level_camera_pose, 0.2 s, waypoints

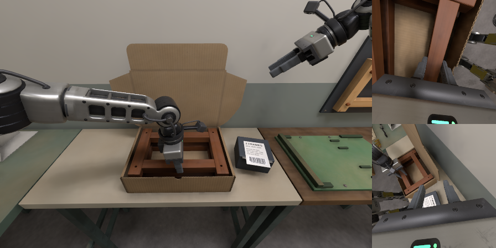R 273 143 464, -66 71 26, 36 0 93, 46. L -21 402 309, 14 99 0, 1 0 -100, 34. Base. Head 0 37. Camera 1347, 0 61 80, 100 0 0
R568536366434571526536500593046 L495600327514599500501500400034 B500500500 E500500

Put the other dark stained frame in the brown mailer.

L495604327514599502501501400024
